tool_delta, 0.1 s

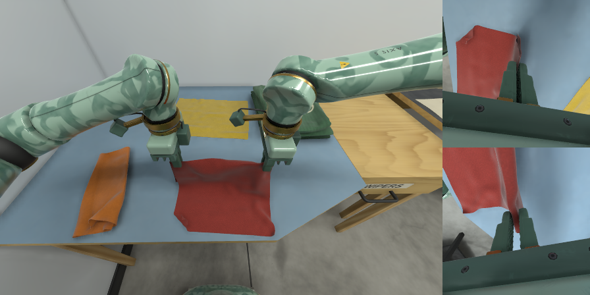R 116 342 244, 1 100 0, 1 0 100, 10. L -113 341 251, 1 100 -1, 1 1 100, 3. Base. Head 0 49. Camera 1288, 0 75 66, 100 0 0

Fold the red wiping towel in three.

R500500502501500500495 L500501501501500500503 B500500500 E501500
